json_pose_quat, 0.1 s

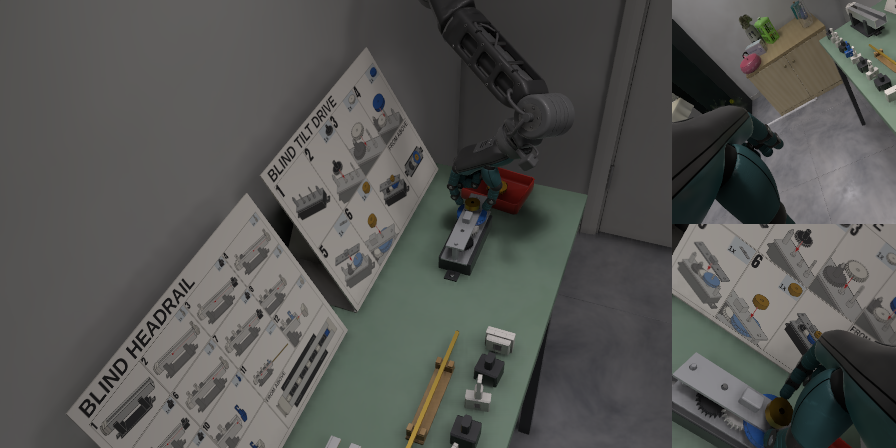R 440 -413 907, 2 1 -100, -16 -99 -1, 21, tips 14 22 124, 15 71 125, 7 44 66, -10 42 59. L 457 -51 1116, 0 0 -100, -100 0 0, 96, tips 15 12 123, 21 -106 124, 4 -106 125, -13 -107 122. Camera 1472 -329 1796, -70 -24 -67, -25 96 -8
{"right": {"position": [0.440, -0.413, 0.907], "rotation": [0.004, -0.997, 0.083, -0.008], "gripper": 0.021, "thumb": [0.014, 0.022, 0.124], "index": [0.015, 0.071, 0.125], "middle": [0.007, 0.044, 0.066], "ring": [-0.010, 0.042, 0.059]}, "left": {"position": [0.457, -0.051, 1.116], "rotation": [0.000, 0.707, -0.707, 0.000], "gripper": 0.096, "thumb": [0.015, 0.012, 0.123], "index": [0.021, -0.106, 0.124], "middle": [0.004, -0.106, 0.125], "ring": [-0.013, -0.107, 0.122]}}

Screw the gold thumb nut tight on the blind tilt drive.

{"right": {"position": [0.438, -0.416, 0.908], "thumb": [0.015, 0.022, 0.124], "index": [0.015, 0.072, 0.125], "middle": [0.007, 0.043, 0.073], "ring": [-0.010, 0.041, 0.064]}}
